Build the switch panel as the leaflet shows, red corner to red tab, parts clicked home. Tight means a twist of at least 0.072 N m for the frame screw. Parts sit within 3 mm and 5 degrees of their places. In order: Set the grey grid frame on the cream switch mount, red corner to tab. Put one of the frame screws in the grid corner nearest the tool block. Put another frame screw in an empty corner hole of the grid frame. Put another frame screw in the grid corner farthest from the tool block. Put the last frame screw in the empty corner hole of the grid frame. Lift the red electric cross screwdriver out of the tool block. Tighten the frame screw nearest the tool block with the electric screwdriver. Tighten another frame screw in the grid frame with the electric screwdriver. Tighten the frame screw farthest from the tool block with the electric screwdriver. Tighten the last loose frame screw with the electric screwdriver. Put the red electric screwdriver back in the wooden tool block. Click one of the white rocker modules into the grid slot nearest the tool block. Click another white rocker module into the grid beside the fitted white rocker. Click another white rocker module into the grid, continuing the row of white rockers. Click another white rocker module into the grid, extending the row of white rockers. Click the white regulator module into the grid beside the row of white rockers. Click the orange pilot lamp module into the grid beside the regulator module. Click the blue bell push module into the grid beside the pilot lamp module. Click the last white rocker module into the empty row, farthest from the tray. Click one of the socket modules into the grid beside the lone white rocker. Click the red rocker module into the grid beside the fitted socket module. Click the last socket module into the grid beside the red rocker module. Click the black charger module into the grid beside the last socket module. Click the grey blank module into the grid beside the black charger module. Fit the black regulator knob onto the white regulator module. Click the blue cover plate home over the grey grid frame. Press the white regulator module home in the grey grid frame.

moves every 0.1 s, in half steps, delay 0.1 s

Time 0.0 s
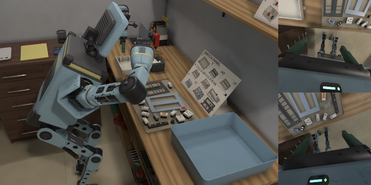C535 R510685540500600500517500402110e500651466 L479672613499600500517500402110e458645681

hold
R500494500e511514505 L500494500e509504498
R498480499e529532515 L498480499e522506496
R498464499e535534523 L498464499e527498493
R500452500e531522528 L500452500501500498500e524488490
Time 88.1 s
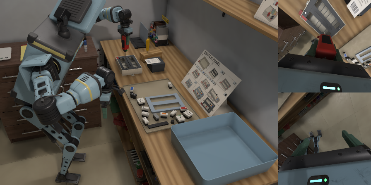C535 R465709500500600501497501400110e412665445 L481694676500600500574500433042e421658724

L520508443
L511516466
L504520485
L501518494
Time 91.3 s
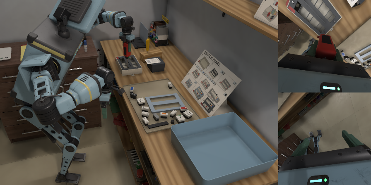C535 R465709500500600501497501400110e412665445 L484702665500600501574500433042e431658719

hold
hold
hold
L501520502
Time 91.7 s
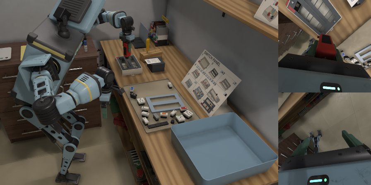C535 R465709500500600501497501400110e412665445 L484702665500600501574500433042e431658719

hold
hold
L499520503
hold
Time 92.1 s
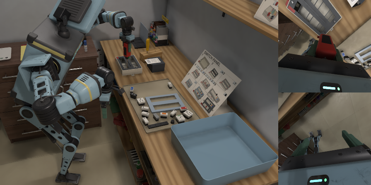C535 R465709500500600501497501400110e412665445 L484702665500600501574500433042e431658719

L501520502
hold
hold
hold
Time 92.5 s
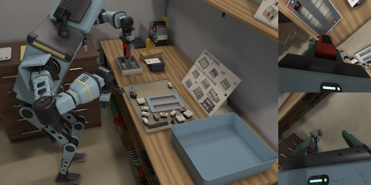C535 R465709500500600501497501400110e412665445 L484702665500600501574500433042e431658719

hold
hold
hold
L500518500
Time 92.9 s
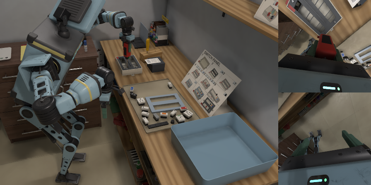C535 R465709500500600501497501400110e412665445 L484702665500600501576500434042e431658719

hold
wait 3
L500510500498502501500
L500504500498500501500
L500500500
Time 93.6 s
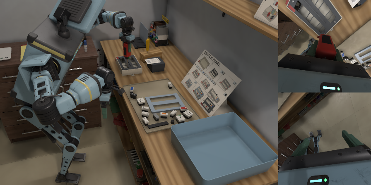C535 R465709500500600501497501400110e412665445 L484702665500600501575500434042e431658719

L500494500
L500486500
L500476500
L506466501e502484496
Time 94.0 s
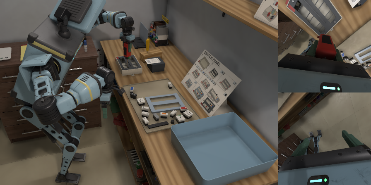C535 R465709500499600501497501400110e412665445 L484702665500600500575500434042e431658719

L515460504e509480492
L537476511e515484487
L558486519500502500500
L566490523
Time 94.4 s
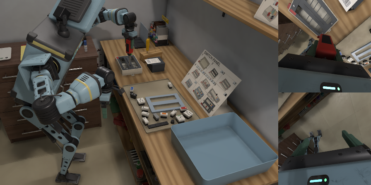C535 R465709500499600501497501400110e412664445 L490696667500600500575500434042e432654717

L565494521502502499500
L546506515
L527516508502502499500
L511520505
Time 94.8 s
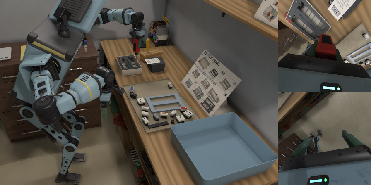C535 R465709500500600501497501400110e412664445 L502696671500600500574500433042e439654712

L503518501
L500510500
hold
hold
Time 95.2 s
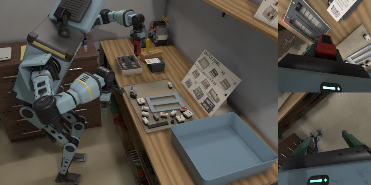C535 R465709500500600501497501400110e412664445 L503699671500600501574500432042e439656712

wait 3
L497502499498500501500
L498506501
L500508500
L500510500
L500510500
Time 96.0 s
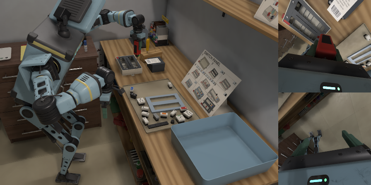C535 R465709500500600501497501400110e412664445 L503700671500600500574500432042e439656713

L499512498
L499514498
L500518500
hold
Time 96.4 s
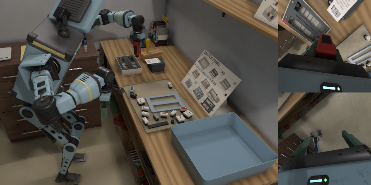C535 R465709500500600501497501400110e412664445 L503701671501600501574500433042e439657713

hold
hold
L500518500
hold
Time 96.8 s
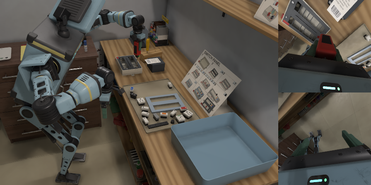C535 R465709500500600501497501400110e412664445 L503701671500600500574500433042e439657713

L500518500
hold
L500520500
hold
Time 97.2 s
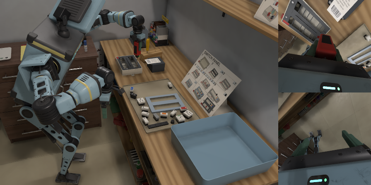C535 R465709500500600501497501400110e412664445 L503701671500600501574500433042e439657713

hold
hold
hold
L498520501
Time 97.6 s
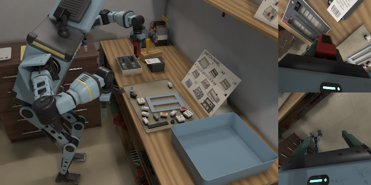C535 R465709500500600501497501400110e412664445 L503702671500600501574500433042e439657713

hold
hold
L500520500
hold
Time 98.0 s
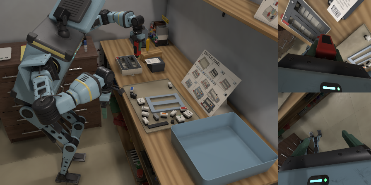C535 R465709500500600501497501400110e412664445 L503702671501600501574500433042e439657713

hold
L500520500
hold
hold
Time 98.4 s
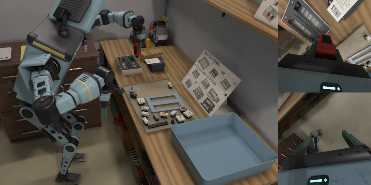C535 R465709500500600501497501400110e412664445 L503702671501600501574500433042e439657713

L500520500
hold
hold
hold
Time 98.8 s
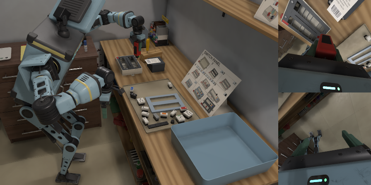C535 R465709500500600501497501400110e412664445 L503702671501600501574500433042e439657713

hold
hold
hold
hold
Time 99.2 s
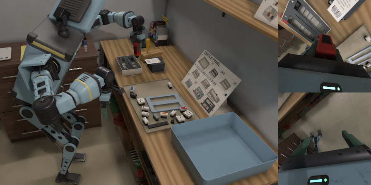C535 R465709500500600501497501400110e412664445 L503702671501600500575500434042e439657713

hold
hold
hold
hold
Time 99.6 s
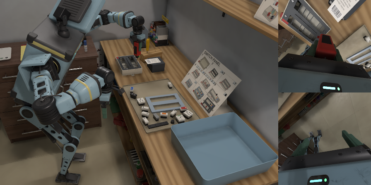C535 R465709500500600501497501400110e412664445 L503702671501600500575500434042e439657713

L500510500498502501500
L500504500498500501500
L500500500
L500496500498500501500
L497486499
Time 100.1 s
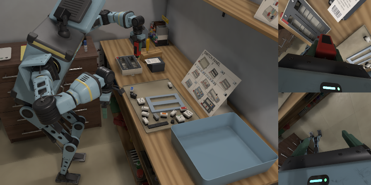C535 R465709500500600501497501400110e412665445 L503702671500600500576500435042e439657713

L498474501e499486498
L493462512498504501500e496484501
L490466528500508500500e482486510
Re499500498 L483476560501514502500
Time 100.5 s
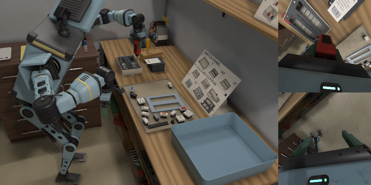C535 R465708500500600501497501400110e412664445 L503698672500600499575500434042e439655713

L476474586501520502500
L468476606500526500500
L464480614500530500500
L468478603500528500500
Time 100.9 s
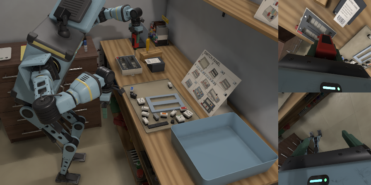C535 R465709500500600501497501400110e412664445 L498693690499600499564500423042e429655720

L475484584503522501500
L483488557503514501500
L489490534
L496494515
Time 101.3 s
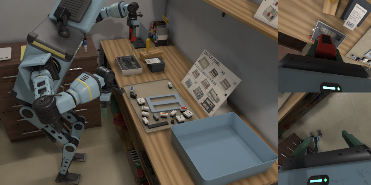C535 R465709500500600501497501400110e412664445 L492690709500600500550500413042e421658724

L498498504500500500500
hold
hold
B501501500
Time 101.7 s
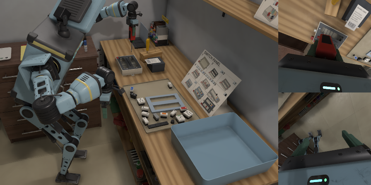C535 R465709500500600501497501400110e412664445 L492689711500600500550500413042e420658725

B503504500
B507510500
B512517500
B516523500
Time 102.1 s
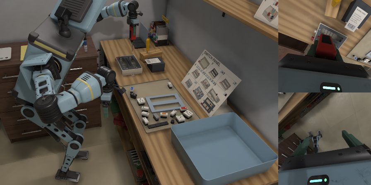C535 R467709502500600501497501400110e413664447 L494689713500600500550500413042e422658727

B519528500
B522531501
B523532501
B523532500
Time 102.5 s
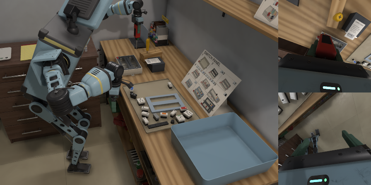C535 R477709515500600501497501400110e422664459 L503689726500600500550500413042e430658738

B522531500
B519528500
B516523500
L499496498 B512517500
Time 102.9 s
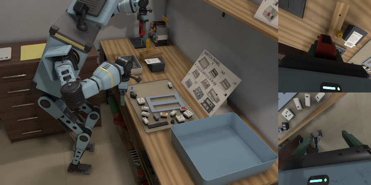C535 R487709528499600500497500400110e432664472 L513690739500600500550500413042e440658752

B507510500
hold
hold
hold
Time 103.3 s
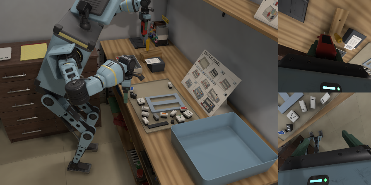C535 R489709532499600500497500400110e436664477 L516689743500600500550500413042e444658756

hold
hold
L509498499
L521496495
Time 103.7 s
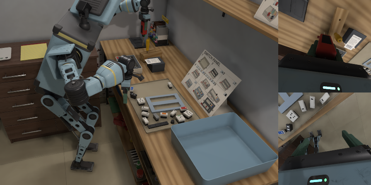C535 R489709532499600501497501400110e436664477 L516689743500600500550500413042e444658756

L542496491
L561496490
L579496488
L588496484
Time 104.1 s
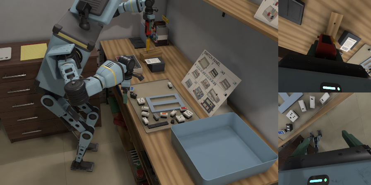C535 R489709532500600501497501400110e436664477 L526689741499600499550500413042e452656752

L579498485
L563504489
L537514494e533494470
L516522499
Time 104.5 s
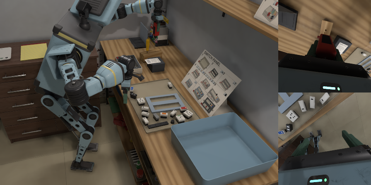C535 R489709532499600501497501400110e436664477 L542690738499600500550500413042e467654740

L504522502
L500520500
L499512498
hold
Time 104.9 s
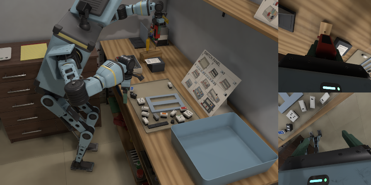C535 R489709532500600501497501400110e436664477 L543695738500600500550500413042e468655739

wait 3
L500498500
hold
hold
L499502498
L499506496
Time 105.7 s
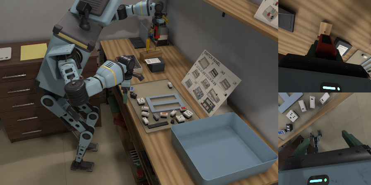C535 R489709532500600501497501400110e436664477 L543695738500600500550500413042e468655739

L499510498
L500512500
L500512500
L499510498
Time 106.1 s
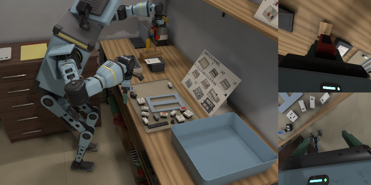C535 R489709532500600501497501400110e436664477 L543698737500600500550500413042e468656740

hold
L500500500
L500498500
hold
hold
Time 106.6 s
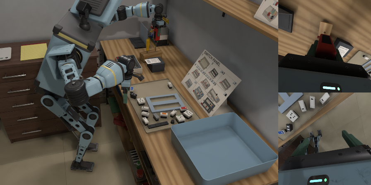C535 R489709532500600501497501400110e436664477 L543699737500600500550500413042e468657740

hold
hold
L499496498
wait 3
L500516500
L500534500
L500544500
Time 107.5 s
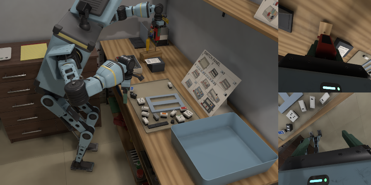C535 R489709532500600501497501400110e436664477 L543700737500600500550500413042e468658740

L498544501
L499536498
L499526498
L499518498
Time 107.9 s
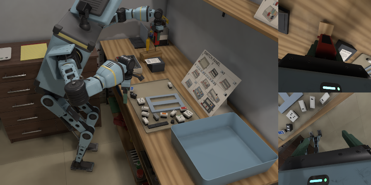C535 R489709532499600501497501400110e436664477 L543710737500600500550500413042e467662742

L500510500
L500502500
hold
hold
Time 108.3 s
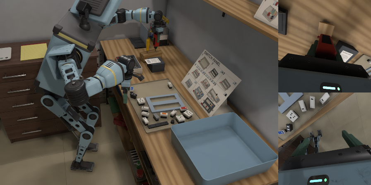C535 R489709532500600501497501400110e436664477 L543713737500600500550500413042e467663742

L499500498500500500514
hold
hold
hold
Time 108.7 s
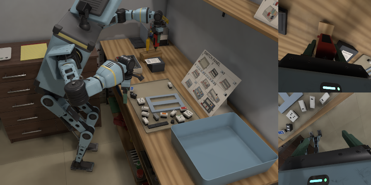C535 R489709532500600501497501400110e436664477 L543713737500600500550500413056e467663742

hold
hold
hold
L500488500e499486498
L501472502
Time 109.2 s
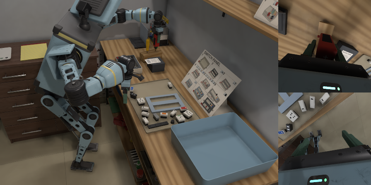C535 R489709532499600501497501400110e436664477 L543713737500600500550500413056e467663742

L500446500
L499428498
L500420500
L502430499
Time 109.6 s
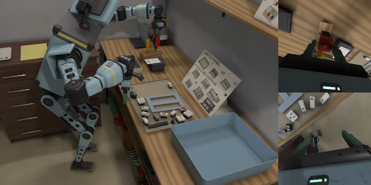C535 R489709532499600501497501400110e436664477 L543700737500600500550500413056e467658741

L505450489500504500500
L509470474501508502497
L519484449501514502500
L528492423500520500500
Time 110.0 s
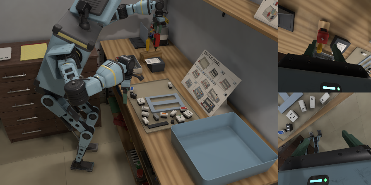C535 R489709532500600501497501400110e436664477 L545690733500600500546500411053e470654737

L531498414500522500500e533490459
L528500421500518500500e533492459
L520498443500512500500e522492468
L513500465499508498500
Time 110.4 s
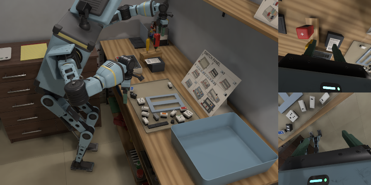C535 R489709532500600501497501400110e436664477 L551689716500600500533500406053e476652729

L506502484
hold
hold
hold
B500498500
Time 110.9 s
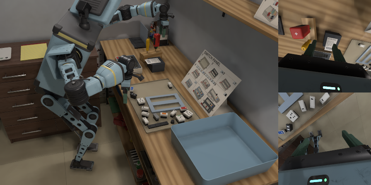C535 R489709532500600501497501400110e436664477 L552689713500600500531500405053e478652726

B501494500
B501490500
B502487500
B503484500
